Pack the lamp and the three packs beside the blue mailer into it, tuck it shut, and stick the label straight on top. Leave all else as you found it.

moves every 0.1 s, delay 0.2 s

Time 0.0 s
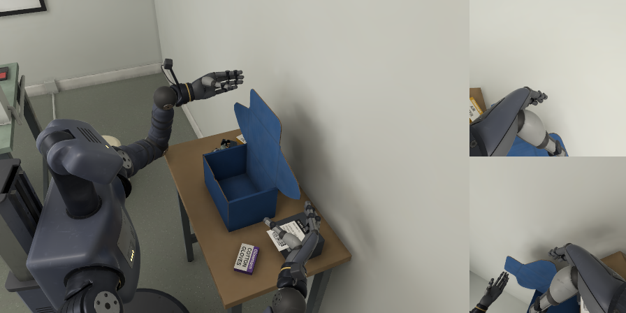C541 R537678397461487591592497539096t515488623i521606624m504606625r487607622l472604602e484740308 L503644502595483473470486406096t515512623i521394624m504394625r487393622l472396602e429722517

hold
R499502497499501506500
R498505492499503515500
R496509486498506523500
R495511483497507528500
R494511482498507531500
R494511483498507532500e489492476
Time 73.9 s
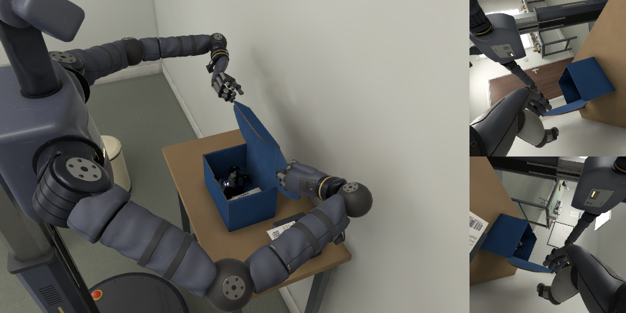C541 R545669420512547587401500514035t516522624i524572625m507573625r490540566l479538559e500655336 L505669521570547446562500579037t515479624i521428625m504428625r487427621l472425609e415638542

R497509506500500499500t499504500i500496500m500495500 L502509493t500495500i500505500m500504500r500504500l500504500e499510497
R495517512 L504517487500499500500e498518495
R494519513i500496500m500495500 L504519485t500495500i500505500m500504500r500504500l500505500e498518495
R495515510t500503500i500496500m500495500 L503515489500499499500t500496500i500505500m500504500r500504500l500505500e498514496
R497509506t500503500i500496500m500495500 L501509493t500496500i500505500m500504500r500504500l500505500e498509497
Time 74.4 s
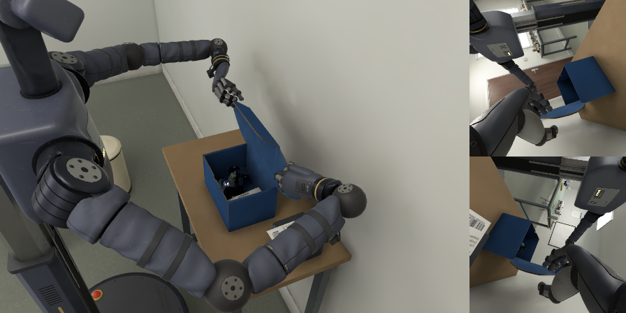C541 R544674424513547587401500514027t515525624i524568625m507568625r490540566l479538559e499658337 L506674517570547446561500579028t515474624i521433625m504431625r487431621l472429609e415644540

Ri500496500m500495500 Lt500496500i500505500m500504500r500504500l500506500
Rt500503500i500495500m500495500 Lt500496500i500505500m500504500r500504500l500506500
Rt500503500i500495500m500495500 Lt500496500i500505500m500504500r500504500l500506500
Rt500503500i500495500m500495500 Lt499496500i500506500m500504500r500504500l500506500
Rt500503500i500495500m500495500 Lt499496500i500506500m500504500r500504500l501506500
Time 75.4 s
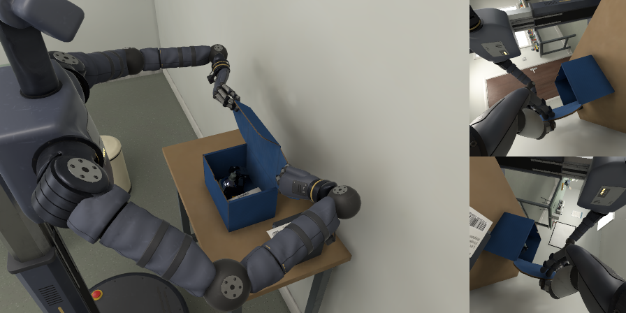C541 R543676426513547587401500514007t515532624i524554626m507555626r490540566l479538559e499659338 L506676515571546447561499580006t515465625i522447626m504442626r487444621l472447610e414646539

R497500499500503500500t501510497i499497498m499494497r500500497l501501498 L498501498500497500500t502485495i499505497m500502498r500501500
R493500498500506500500t501513496i499497498m500494497 L494501496500494500500i500504498r501502499e481506503
R489500497500509500500m500493497r500500497l501500497 L490500494501491500500i500504498e473508504
R485500497501512500500i499497499r500500497l501500497 L488500492501488500500t502488496i500504497
R481501498501516500500m499492497 L486501488500484500500t502487496r500502499
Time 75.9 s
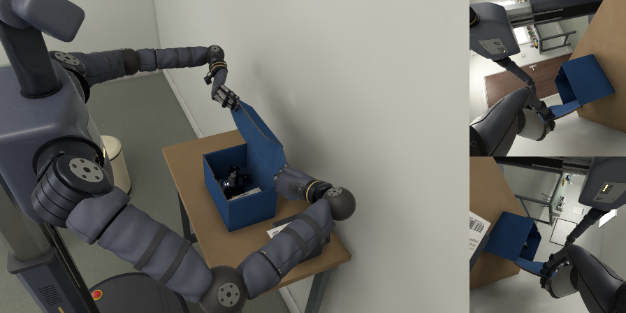C541 R541676425520547586403501522001t515536623i523551624m507554625r490540563l479539557e496661332 L504676514575546452554499584002t514464624i521449626m504445624r488446622l472447610e408648541

R476501500500519500500r500500497l500500498 L483501483499481500500
R472501503500521500500i500498499r500501497l500500498 L482501478500479500500i499504498
R471501506500522500500 L484501474500477500500
R472501510500522500500r500501497l500501498 L488501472500477500500t502489497
R474501513501521500500 L492501473499479500500t502490497i500506498
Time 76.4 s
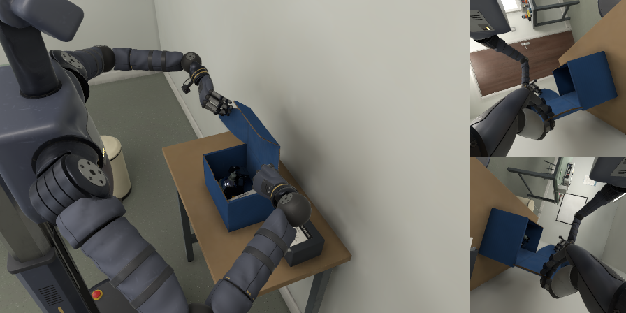C541 R529677425549547573416501555000t515536623i523550624m506552625r490541559l479539553e483662315 L496677506587547482521499598000t515462623i521448625m504445624r487447621l472447610e384644544

R482500511501516500500 L496501480499485500500
R490500509501510501500i499497499r500501499l500501499 L499500487500490499500i499507497m500501500l500501500
R494500507501508501500 L501500491500492500500t501491497
R493500507501507500500 L501500491500493500500e504490503
R493500507500507500500 L500501491500493500500e505491503
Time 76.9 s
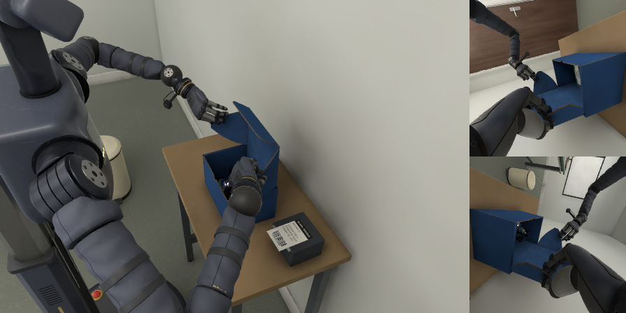C541 R521677430566547558434500575000t515536623i523550624m506551625r490542556l478541551e480662311 L493677497588546505494499600000t515461623i520448625m504445624r487448621l472448610e378638545

R494500507500507500500 L500500490500493500500
R494500507500507500500e490523513 L500501488500494500500
R494500508500507499500e488526516 L501501488500494500500
R493501509500507499500 L501501489500493500500e503516497
R493501509500507500500 L501501490500493499500
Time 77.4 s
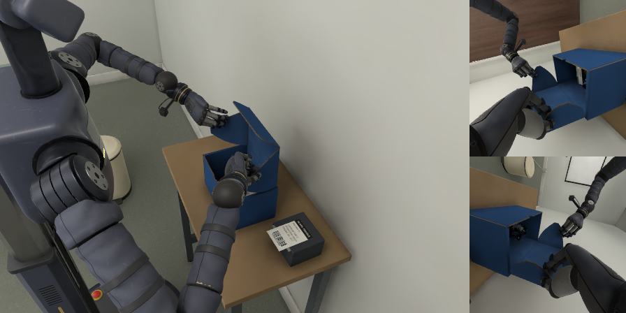C541 R518677433574546550444500583000t515537623i523550624m506551625r490542556l478541551e476672317 L494677492587546516483499598000t515461623i520447625m504445624r487448621l472448610e381638546

R493500509501507500500 L502500490500493498500
R492503508501506498500 L501503489500494498500
R489506507502504496500 L498506488501495497500
R487509504502502495500t500509497i499496498m500497498r499501499l500501500 L495509489502497495500
R487512502502501494500 L493511491503499494500
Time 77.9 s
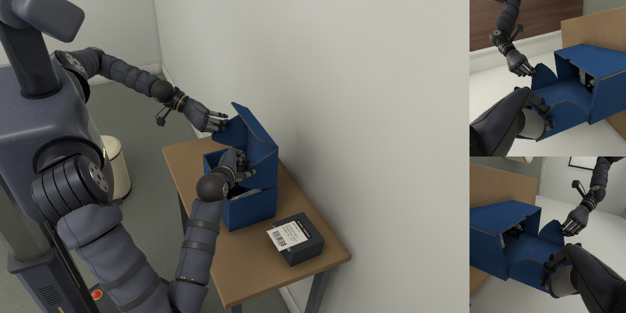C541 R514678438580543542454500589000t515537623i523551624m506550625r490542556l478541551e469683325 L494679486586543526471499596000t515461623i520447625m504445624r487448621l472448610e381650542

R487516498503500493500e469512495 L490515492503500493500
R487520496504500492500e460513492 L488520493504500491500
R487523495504500490500e456511492 L488523494504500490500t500492498i500509497
R489524495504500490500e458509494 L488524496504500490500
R491524495503500491500e464506495 L491524497504500491500
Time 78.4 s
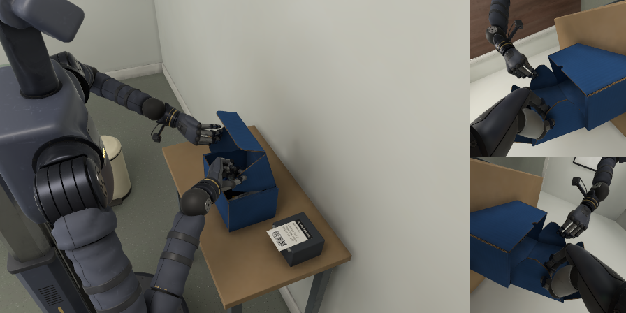C541 R507686437586529543455501589000t515537623i522551624m506550624r490543556l478542551e451689323 L488686482591528529470499595000t515460623i520446625m504445624r487448621l472448610e371663533

R494521496503500492500t500509498i499494498m500498500e472504496 L494522498504500493500
R497517497503500494500e481501497 L496517500503500494500
R498514497502500496500e488500497 L497514501502500495500
R499511497501500496500e493499496 L498511502502500497500
R500509497501500497500e497498496 L498509502502500498500
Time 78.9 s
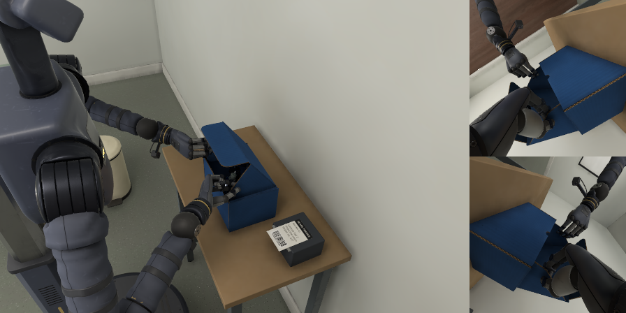C541 R503695435588515544455502589000t514537624i523551625m507551625r490543556l478542551e439691321 L484695481594515530470497595000t514461624i521447626m504445624r487448621l472448610e361673521

R501505498e499498498 L499505502
Re500500499
hold
hold
Rt501506498i499496498 L501500500t501494498i500506498
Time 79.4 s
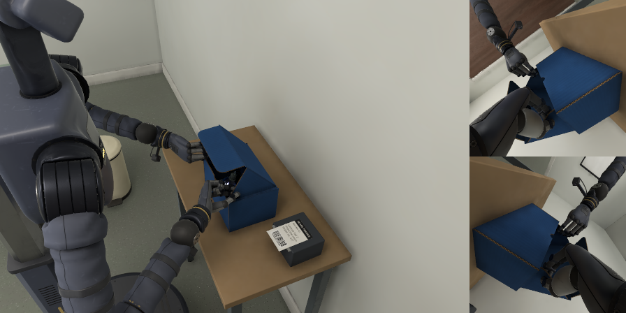C541 R503698433589511544455503589000t514537624i523551625m507551625r490543556l478542551e437690320 L483698482595511530470496595000t514461624i521447626m504445624r487448621l472448610e357676517

R501499501t500502500i500499500m500499500e498501502 Lt500498499i500502499
R501500501t500499500i500501500m500501500e497501502 Lt500501500i500499500m500499500r500499500l500499500
R499500500t500498500i500502500m500503500e496501501 L499500499t500502500i500497500m500497500r500497500l500497500
R492497496t500497500i500504500m500504500e488500498 L491497497t500503500i500496500m500496500r500496500l500496500
R483493492t500496500i500506500m500506500r500500501e478498495 L482492494t501504500i500494500m500495500r500494500l500494500
R477490488t501491500i501511501m500512500r500499502l500500503e471496493 L474489491t501513500i500486500m500487501r500488500l500483500
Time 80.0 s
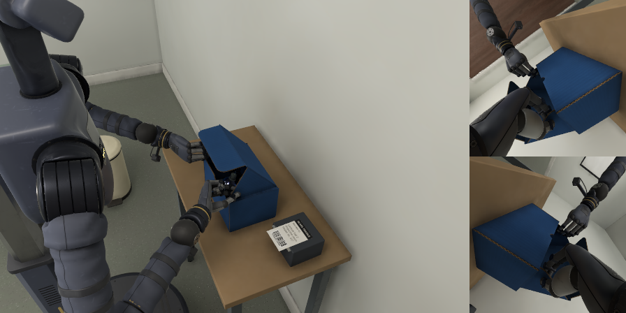C541 R503698433589512545455503589003t514534624i522552624m507553625r490543556l478542551e434691320 L483698482595512530470496595005t513464624i521445625m504444624r487446621l472446610e356675516

R477490486500500500500t501493500r500498506l501498505e471493491 L473489490499501500500t501521500i500480500m500484501r500484501l500476500
R490495482501499505500t501498500i501507500r500499504l501497504e489489483 L484492487492504502500t501525500i500475500m500474501r500473501l501477501
R508501478502498511500i500503500r501497504l501498504e514483475 L497495485485507505500t501526500i500473500m500472501r500477501l498475497
R527506477502498519500r501498503l501499503e540479471 L507497481478510508500t500524499i500477500m500474501r500472500l500478494
R541508479501498525500r500499503e558475474 L511495478474511511500t500517499i500482499m500482500l501484493
